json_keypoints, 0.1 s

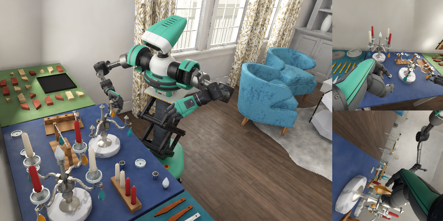R 507 -25 151, 84 41 -35, -43 90 4, 15, tips 15 26 124, 15 68 125, 7 44 73, -10 40 65, -21 39 59. L 551 370 342, -13 -68 -72, -98 19 0, 14, tips 15 -26 124, 16 -68 126, 6 -43 74, -10 -40 66, -21 -39 59. Base. Camera 1327 809 891, -73 -43 -52, -55 83 9
{"right": {"points": [406.1, -74.5, 192.0, 514.8, -40.9, 149.9, 499.8, -9.1, 151.3], "thumb": [15.1, 25.7, 124.3], "index": [14.8, 68.1, 125.1], "middle": [6.6, 43.6, 73.1], "ring": [-10.2, 40.4, 65.3], "little": [-21.1, 38.8, 59.3]}, "left": {"points": [566.8, 452.5, 428.1, 534.1, 373.7, 342.0, 567.8, 367.2, 342.0], "thumb": [14.8, -26.2, 124.1], "index": [15.6, -67.7, 125.7], "middle": [6.5, -43.4, 73.9], "ring": [-9.9, -40.2, 66.1], "little": [-21.5, -39.1, 59.3]}, "base": [0.0, 0.0, 0.000]}

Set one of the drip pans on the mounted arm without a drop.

{"right": {"points": [405.7, -75.2, 192.7, 514.4, -41.7, 150.6, 499.4, -9.8, 151.9], "thumb": [14.9, 25.8, 124.3], "index": [14.6, 67.7, 125.0], "middle": [6.5, 43.9, 73.4], "little": [-20.6, 38.8, 59.7]}, "left": {"points": [566.8, 452.4, 428.2, 533.9, 373.6, 342.0, 568.1, 367.0, 342.1], "thumb": [15.0, -25.9, 124.2], "index": [15.5, -67.5, 125.6], "middle": [5.7, -43.6, 73.8], "ring": [-9.9, -40.2, 66.2], "little": [-21.3, -39.1, 59.3]}, "base": [0.0, 0.2, 0.000]}
